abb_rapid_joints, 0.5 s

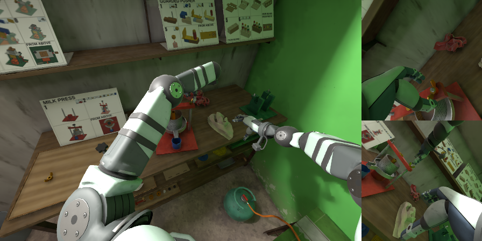R joints 121 -14 1 69 -44 3 -24, 625 83 246, 21 36 -91, 47 78 41, 81, tips 13 -10 103, 18 89 104, 3 90 105, -11 90 102. L joints 119 13 28 44 70 -21 -1, 649 380 286, 1 -1 -100, -46 -89 0, 52, tips 13 -7 105, 20 -72 106, 5 -72 105, -8 -34 55. Torso joints 817. Base. Head 37 44. Camera 122 51 704, 57 44 -69, 61 -80 0
T_ROB_R: MoveAbsJ [121.2,-13.5,0.9,69.4,-44.0,3.5,-23.8], vmax, fine, tool0;
T_ROB_R: g_MoveTo 80.6;
T_ROB_R: Set_thumb [12.5,-10.4,103.3];
T_ROB_R: Set_index [17.7,89.0,104.3];
T_ROB_R: Set_middle [3.3,89.6,105.3];
T_ROB_R: Set_ring [-10.5,89.9,102.2];
T_ROB_L: MoveAbsJ [118.9,13.1,28.1,44.3,69.8,-20.6,-0.7], vmax, fine, tool0;
T_ROB_L: g_MoveTo 52.3;
T_ROB_L: Set_thumb [13.0,-6.8,104.7];
T_ROB_L: Set_index [19.9,-71.5,105.5];
T_ROB_L: Set_middle [5.2,-71.8,105.2];
T_ROB_L: Set_ring [-8.4,-33.7,55.3];
Set_torso [816.7];
Set_base [0.0,0.0,0.0];
Set_head [37.3,43.5];

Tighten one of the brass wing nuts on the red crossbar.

T_ROB_R: MoveAbsJ [121.3,-13.6,0.9,69.5,-43.9,3.5,-23.8], vmax, fine, tool0;
T_ROB_R: Set_thumb [12.5,-10.3,103.3];
T_ROB_L: MoveAbsJ [121.5,16.7,29.8,51.6,66.4,-16.5,-2.3], vmax, fine, tool0;
T_ROB_L: g_MoveTo 45.7;
T_ROB_L: Set_thumb [13.0,-10.8,104.7];
T_ROB_L: Set_index [19.9,-66.5,105.5];
T_ROB_L: Set_middle [5.2,-66.8,105.2];
T_ROB_L: Set_ring [-8.4,-33.7,55.4];
